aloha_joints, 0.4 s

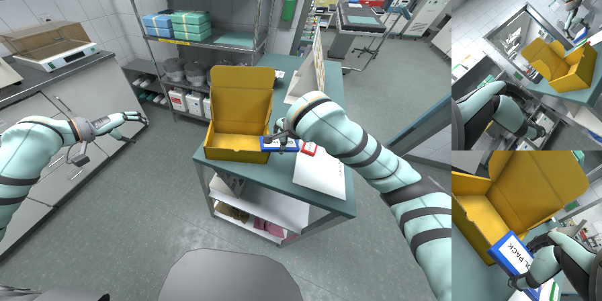R joints 61 40 -36 123 94 -142 113, 480 -117 988, 1 -9 -100, 100 9 0, 52, tips 13 5 104, 17 70 105, 3 70 105. L joints 3 61 20 122 102 -59 0, 460 327 1012, 41 -29 -87, -71 50 -50, 56, tips 13 -5 105, 18 -73 105, 3 -73 105. Torso joints 227. Base. Camera 150 10 1344, 62 8 -78, 11 -99 -2
[0.049, 1.071, 0.355, 2.135, 1.788, -1.025, 0.006, 0.69, 0.013, -0.005, 0.105, 0.018, -0.073, 0.105, 0.003, -0.073, 0.105, 1.067, 0.693, -0.634, 2.151, 1.632, -2.479, 1.975, 0.65, 0.013, 0.005, 0.104, 0.017, 0.070, 0.105, 0.003, 0.070, 0.105, 0.227, 0.000, 0.000, 0.000]

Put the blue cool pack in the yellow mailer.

[0.049, 1.070, 0.353, 2.140, 1.784, -1.024, 0.010, 0.69, 0.013, -0.005, 0.105, 0.018, -0.072, 0.105, 0.003, -0.073, 0.105, 1.202, 0.533, -0.802, 2.009, 1.552, -2.437, 2.059, 0.46, 0.014, 0.032, 0.100, 0.017, 0.052, 0.102, 0.003, 0.060, 0.103, 0.227, 0.000, 0.000, 0.000]
